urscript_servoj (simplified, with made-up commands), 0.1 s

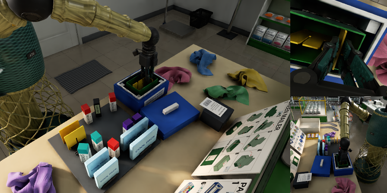R joints 123 2 46 84 -46 -60 83, 787 123 114, 1 1 -100, 45 89 1, 12. Torso joints 597. Base. Camera 968 -676 756, -16 70 -69, 96 28 6
servoj([2.1395, 0.0422, 0.8113, 1.4600, -0.8114, -1.0391, 1.4447])
rq_move(228)
set_torso([0.597])
set_base([0.000, 0.000, 0.0000])

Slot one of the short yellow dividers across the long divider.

rq_move(219)
set_base([0.000, 0.000, 0.0004])
